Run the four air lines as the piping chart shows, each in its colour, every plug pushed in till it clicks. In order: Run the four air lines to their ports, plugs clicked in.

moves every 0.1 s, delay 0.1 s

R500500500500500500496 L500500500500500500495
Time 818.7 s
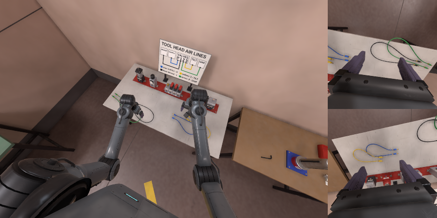C565 R542674323500600500410500543094e543638235 L446698331500600500410500543094e429653243

R506502495501499500500 L505503494501496500500
R516505487502497499490 L513507486503490499487
R527509477503495498500 L522512475505483498500
R534511472504493498483e507519465 L529514468507477498477
R539513468505492498500e502519460 L533516464508474499500
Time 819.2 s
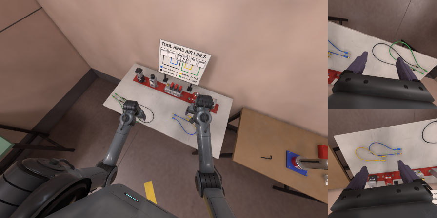C565 R548676318501600503408500539084e546642228 L452701325501600504404500529081e427653236

R541514466506492498492e500517459 L534517463509473499491
R541514466506492498500 L534517463509473500500
R539513468505493499500 L532516464508475500500
R537511471505493499493 L530515466507476501491e471491550
R536511471505493498500 L529514466506476502500e488491559
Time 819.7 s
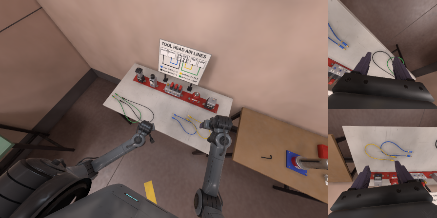C565 R572684298503599515403499523063e545651207 L472711303494598521403500474055e405650238

R536512471505493499493 L527515467506476503490e508494556
R538512469506493499500 L530516464506475503500
R539512468506493499500 L530515464506475504500
R526508478503495499500 L521509476504483503500
R508503493e499500496
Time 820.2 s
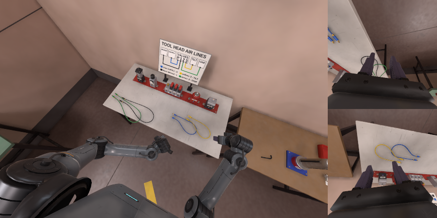C565 R593690281502597526400499510055e534652199 L487720283477593527425500434043e413647266

R499500501e505501493
Re506502494
L502500500500500500500
Re506501497
Re508500497 L500499500
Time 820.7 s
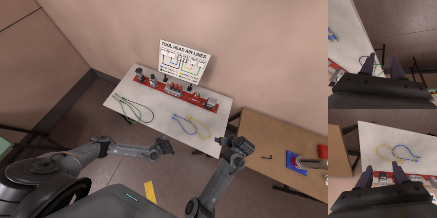C565 R593690280502597526400500509055e535652198 L487720283475593526427500432043e416648266

Re508500499
Re508501500
R506502496501499500493e503500503 L503502496501497501493
R522507482503496500500e486498511 L514507482503488503500
R531509474504494500500e480495518 L521510474503483504500
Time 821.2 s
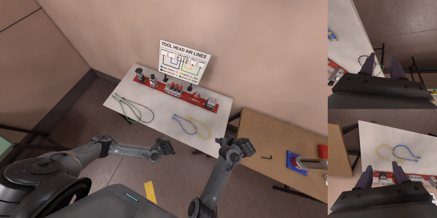C565 R595691279502596527400500507055e538653198 L489721281473593527430500429043e418648267

R520507482503496499500e491497513 L515506483502489502500
R505502496e504500505 L503502496
Re510501500
R501500500499500500500
Re511500503
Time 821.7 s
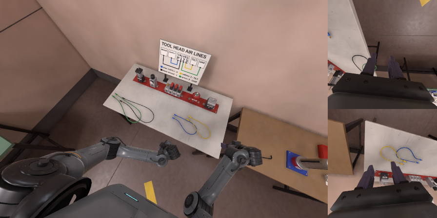C565 R602693273501595531400500502048e534651203 L493723275467591525440500420036e428649265

Re513500504
Re512500504
R502500498500499500493e510499505 L501500499500499500496
R517504486502497500500e500496514 L504502494501496501500
R534510473505494500487e496493524 L509505489501493502500
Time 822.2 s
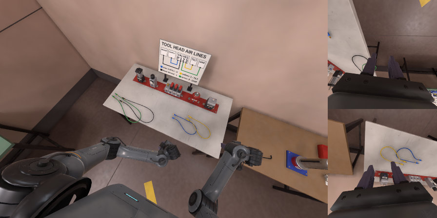C565 R604694272500595532400500501047e539651206 L494723275466591525441500419036e429649265

R538513468505492500500e501493526 L509504490501494502500
R535512470505493500497 L504501495
R525509477504495500500 L500500499500499500500
R516506485502496500500
R510503492501498500500
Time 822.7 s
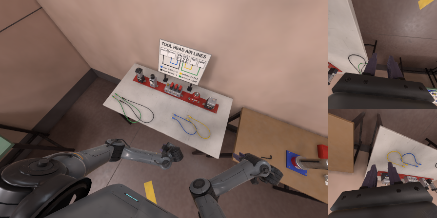C565 R621699257496591540401500489032e541647218 L496724271463590523447500415032e434650263

R505501496
hold
hold
hold
hold
Re506500500
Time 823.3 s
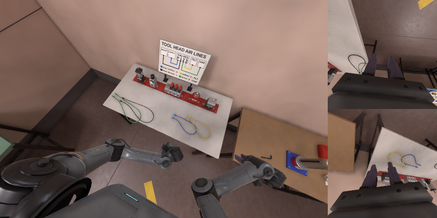C565 R623700255495591541401500488032e543647218 L496724271463590523447500415032e434650263

hold
Re509500500
hold
hold
hold
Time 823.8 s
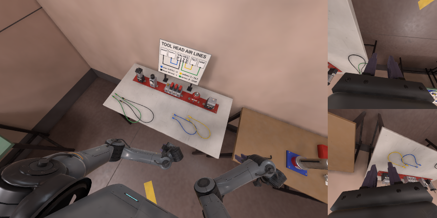C565 R623700255495591541401500488032e546647219 L496724271463590523447500415032e434650263

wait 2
B503500500
B512500500
B524501500
B535501500
B544502500
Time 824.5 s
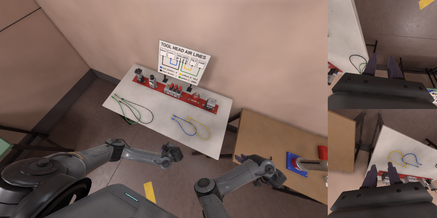C565 R623700255495591540401500488032e546647219 L496724271463590523447500415032e434650263

B553502500
B559502500
B562502500
B564502500
B563502500
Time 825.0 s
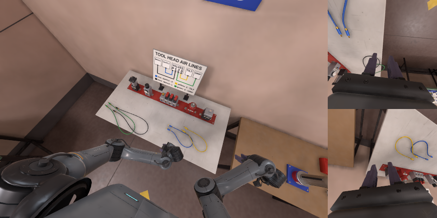C565 R623700255495591541401500488032e546647218 L496724271463590523447500415032e434650263

B560502500
B555502500
B549502500
B540501500
B529501500
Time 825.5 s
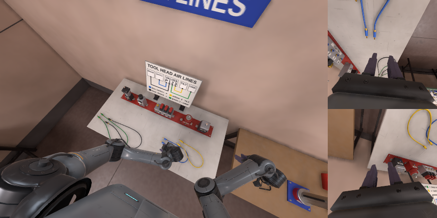C565 R623700255495591541401500488032e547647221 L496724271463590523447500415032e435650265

B518501500
hold
hold
hold
hold
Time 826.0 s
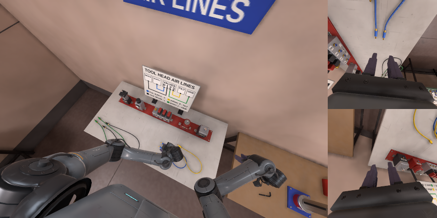C565 R623700255495591540401500488032e546647218 L496724271463590523447500415032e434650263

hold
hold
hold
R500502500 L500502500
R500508500e500508500 L500508500e500508500
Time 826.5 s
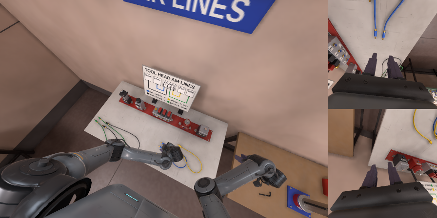C565 R623700255495591541401500488032e546647218 L496724271463590523447500415032e434650263

R500515500e500517498 L500515500e500516501
R499522500e500520501 L500521499e500521500
R500526500e499518506 L500525500e501521496
R500524501e498518505 L500525500e501521497
R500520500e499520500 L500521500e500520499
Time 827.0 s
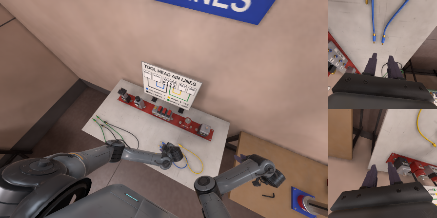C565 R623702255495591541401500488032e546645220 L496726271463590523447500415032e434649262

R500519500e500520499 L500519500e500520500
R500520500e500520501 L500520500e500520500
R500519500e501520499 L500519500e500520501
R500517500e501521497 L500517500e499519502
R500513500e502523492 L500512500e498518505
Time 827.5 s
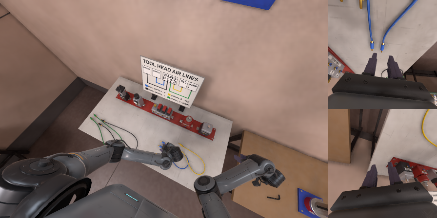C565 R623702255495591541401500488032e546646220 L496726271463590523447500415032e434650262

R500506500 L500506500
hold
hold
hold
hold
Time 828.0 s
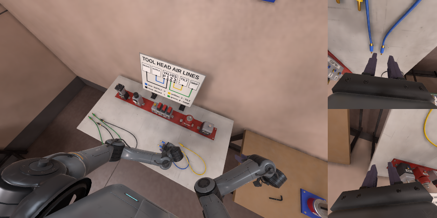C565 R623700255495591541401500488032e546647218 L496725271463590523447500415032e434650263

L500500500
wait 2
L496509503
L492519505500499500500
L492522505500498500500
L494521504
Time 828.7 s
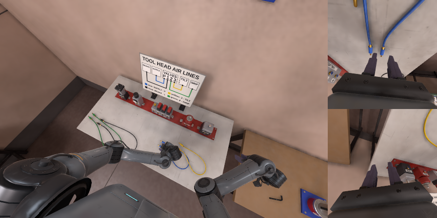C565 R623700255495591541401500488032e546647218 L494730273462590523448500415032e433651261

L497518503
L499514501
L500507500
L501502500
hold
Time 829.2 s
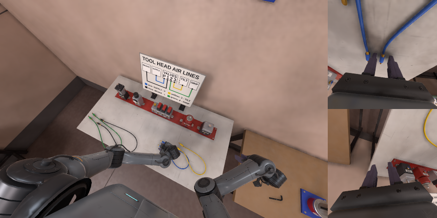C565 R623700255495591541401500488032e546647218 L493737274462590522448500414032e435652255

L500500500500500500468
hold
hold
hold
hold
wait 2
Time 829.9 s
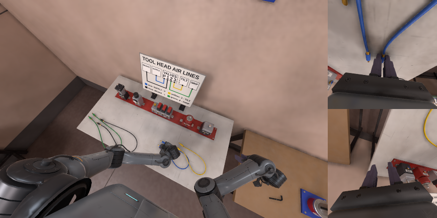C565 R623700255495591541401500488032e546647218 L493737274462590522448500414011e435652255

hold
L497488503500502500500
L495475507500504500500
L492466512500506500500
L489462515500508501500
L483464523500512501500
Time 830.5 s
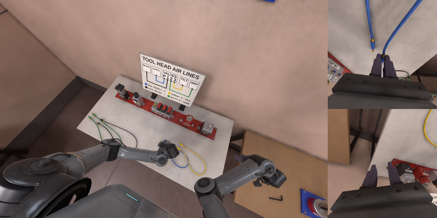C565 R623700255495591541401500488032e546647218 L490725277465590525442500418011e429650263

L478470532500516500500
L472480539500521500500
L468489544500524501500
L467494546500526501500
L469495545500526500500
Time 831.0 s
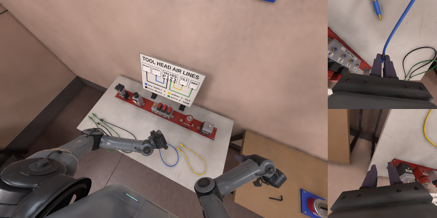C565 R623700255495591541401500488032e546647218 L476713298476590536416499445011e408642275

L471495541500523499500
L474495537501521499500
L475495536501521500500
L474496538501521500500e485501462
L472496539501521500500e491501469
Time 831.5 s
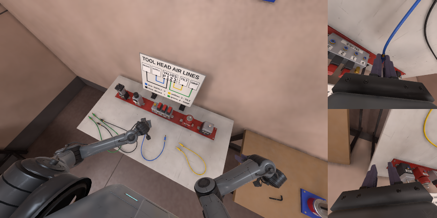C565 R623700255495591541401500488032e546647218 L461710320493590543401500486011e389641256

L469494541500523500500e501504476
L469495541499525500500e505504489
L470496539500524500500e501499508
L473495536500521500500e497495520
L479496526499515500500
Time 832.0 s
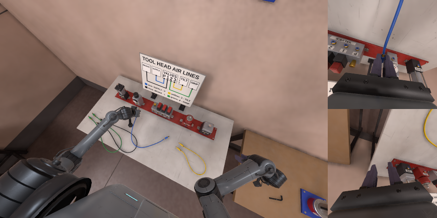C565 R623700255495591541401500488032e546647218 L445708342513590543405499530011e387641248

L487497517499510500500
L494499509500506500500
L497500504
hold
hold
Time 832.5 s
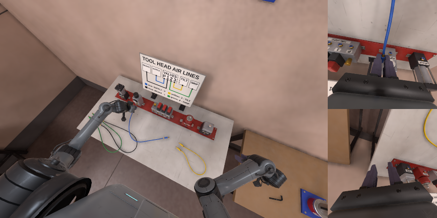C565 R623700255495591541401500488032e546647218 L440707349519590540410500543011e385639255

hold
hold
hold
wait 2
L494511504
L487522507
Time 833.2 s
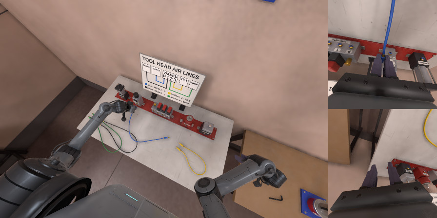C565 R623700255495591541401500488032e546647218 L440707349519590540410500543011e385639255

L484527509500500500500
L485528510
L489524509
L494520507499500500500
L498515506
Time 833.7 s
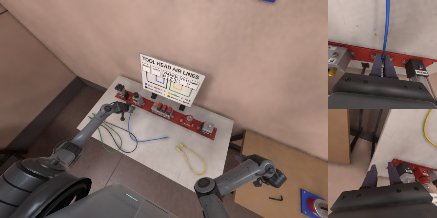C565 R623700255495591541401500488032e546647218 L432721354519590540410500543011e387639258

L500509506
L501505505
L502502504
L502501504
L502501504
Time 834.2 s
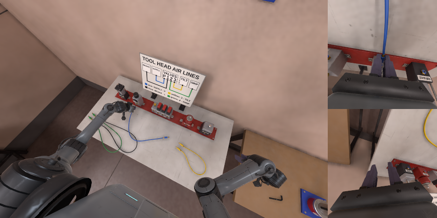C565 R623700255495591541401500488032e546647218 L433726357519590539410500543011e390640262

L502500504
L502499505
L503500506
L504500508
L505498510501500500500
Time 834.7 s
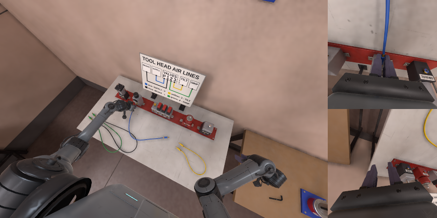C565 R623700255495591541401500488032e546647218 L434726359519590539410500543011e392640264

L507497514503500499500
L507495515
L509494519504500498500
L509493519
L507495515
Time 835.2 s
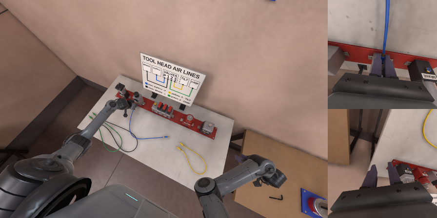C565 R623700254495591540401500488032e546647219 L435726362518591538410500543012e394640268

L502498504502500499500
L499500497500500499500
L498500496
L499501496500500500500
hold
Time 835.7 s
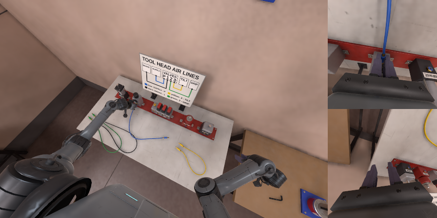C565 R623700255495591541401500488032e546647218 L435726362519590539410500543011e394640266

hold
L500501498
L500501500499500500516
hold
L500501500
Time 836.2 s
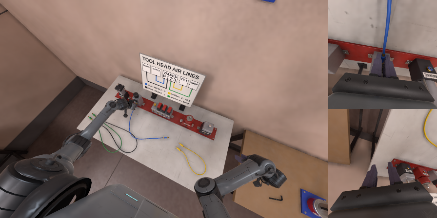C565 R623700255495591541401500488032e546647218 L435726363519590540410500543011e394640267

hold
hold
hold
L500499500
hold
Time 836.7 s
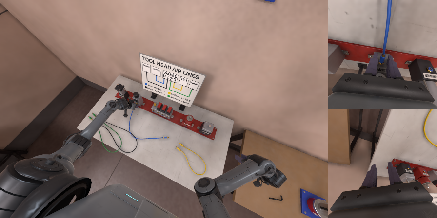C565 R623700255495591541401500488032e546647218 L435726363519590539410500543027e394640267

hold
hold
L498488496500500500503
L498476491500501500504
L502470484500504500500
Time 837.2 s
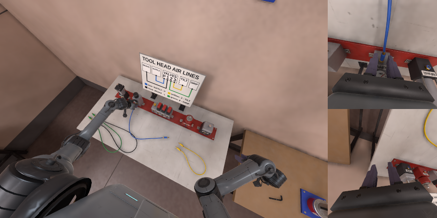C565 R623700255495591541401500488032e546647218 L435722361519590539410500543027e393640266

L511471476500507500500
L524482468499513501500
L536495461499518501500
L543500458499520500500
L543502457499521500500
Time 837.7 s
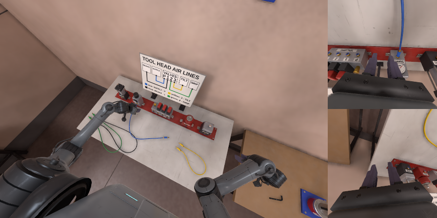C565 R623700255495591541401500488032e546647218 L447712344526591533422499562031e386639258

L543502458500521500500
L542502458499521500500
L542502458499521500500
L542502459500520500500
L542503458499520500500
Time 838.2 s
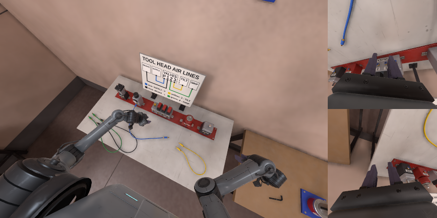C565 R623700255495591541401500488032e546647218 L470713321536591520452500588031e388641255

L541503458499520500500
L539505461500519500500
L535509463500517500500
L529515470500514500500
L523520476500511500500
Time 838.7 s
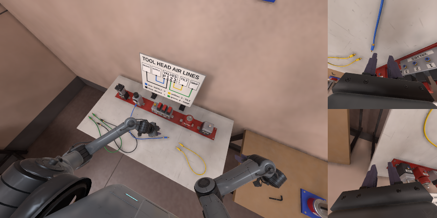C565 R623700255495591540401500488032e546647218 L491717299541591506486500599031e396645256

L516519483500508500500
L511514489500505500500
L505508494
L502503498499501500500
hold
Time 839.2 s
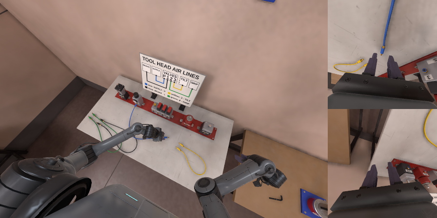C565 R623700255495591541401500488032e546647218 L498725292541591501497500600031e402647256

L501500500500500500500
hold
hold
hold
L505509501
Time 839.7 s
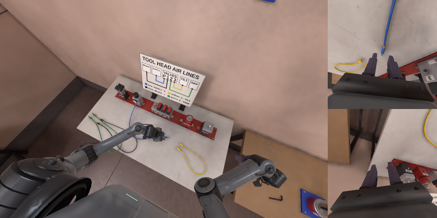C565 R623700255495591541401500488032e546647218 L498725292541591501497500600031e402647256

L510518501500501500500
L511521500
L508521500
L504518500
L501513500
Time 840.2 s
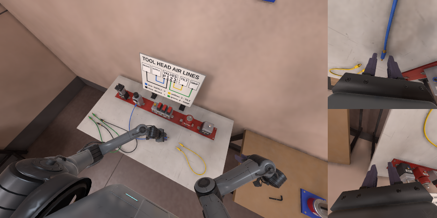C565 R623700255495591541401500488032e546647218 L502734292541591500498500600031e408649257

L500507500
hold
hold
L500500500500501500469
hold
hold
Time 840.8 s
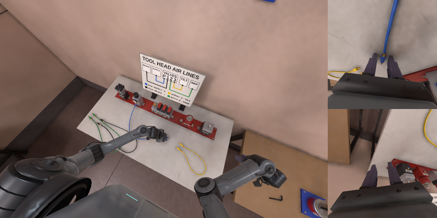C565 R623700255495591541401500488032e546647218 L503737292541591500498500600031e409649257

hold
hold
hold
hold
hold
L498488504500498500500
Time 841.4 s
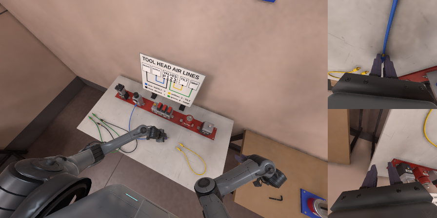C565 R623700255495591541401500488032e546647218 L503737292541591500499500600012e409649257

L495476507500497500500
L493468510500496500500
L491464514500493500500
L488464521500487500500
L485468527500480500500
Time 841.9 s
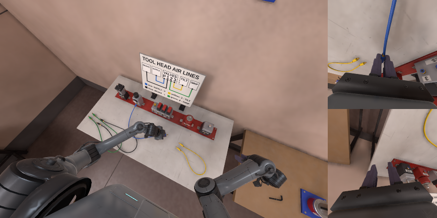C565 R623700255495591541401500488032e546647218 L500724296541591504491500600012e404648257

L482477529500476500500
L482485529500474500500
L482490529500473500500
L482492529500473500500
L481492529500473500500
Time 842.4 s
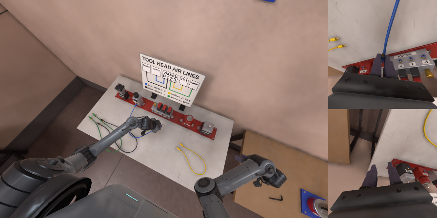C565 R623700255495591541401500488032e546647218 L490712312535591521449500586012e401647252

L482492529500474501500
L483493526500476501500
L485494522501479500500
L489495516501484500500
L492497511500489500500
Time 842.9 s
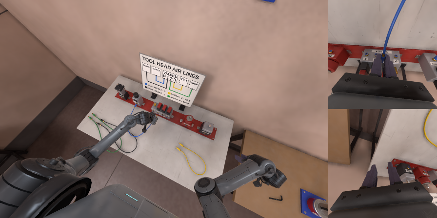C565 R623700255495591541401500488032e546647218 L481708327522591534415500553012e403648250

L496498506500494500500
L499499503
hold
L500500500
hold
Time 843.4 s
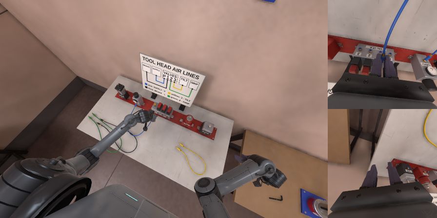C565 R623700255495591541401500488032e546647218 L479707330518591537410500543012e403648250

hold
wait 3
L493511504
L487522508
L484527510500499500500
L485527510
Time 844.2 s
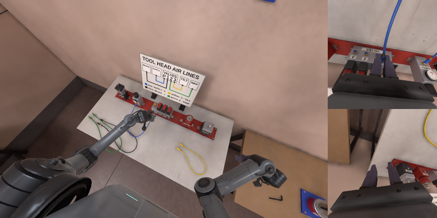C565 R623700255495591541401500488032e546647218 L475713333518591536410500543012e402648251

L489525509
L493520508
L497514507500500501500
L500510506
L502506505
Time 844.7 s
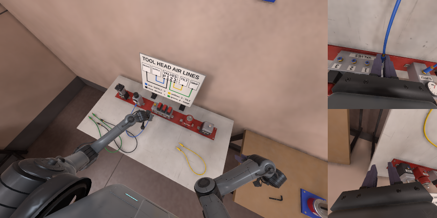C565 R623700255495591541401500488032e546647218 L471725337517592536410499543012e402647255

L503502504
L502500504
L502500504
L502500504
L502500504
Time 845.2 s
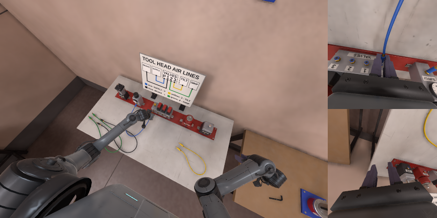C565 R623700255495591541401500488032e546647218 L472726340517592536410499543012e404647257

L503500506
L504500509
L505498511501500499500
L506497513
L506496514503500499500
